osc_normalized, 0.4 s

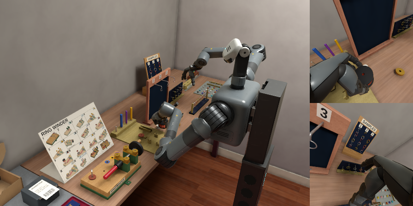R 502 -501 215, 1 1 -100, 86 -50 1, 96, tips 17 -11 122, 29 104 124, 6 105 125, -13 40 67. L 488 -106 66, -14 -35 -93, -97 22 6, 28, tips 16 -16 123, 26 -75 125, 6 -45 63, -14 -42 57. Base. Camera -243 1338 1069, 42 -78 -47, -87 -50 4

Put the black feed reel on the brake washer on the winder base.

[0.000, 0.000, 0.000, 0.000, 0.000, 0.000, -0.99, 0.000, 0.000, 0.000, 0.000, 0.000, 0.000, 0.000, 0.000, 0.000, 0.000, 0.000, 0.000, 0.185, 0.516, 0.204, -0.009, -0.003, 0.035, 0.74, 0.000, 0.000, 0.000, 0.000, 0.000, 0.000, 0.000, 0.000, 0.000, 0.000, 0.000, 0.000, 0.000, 0.000, 0.000]
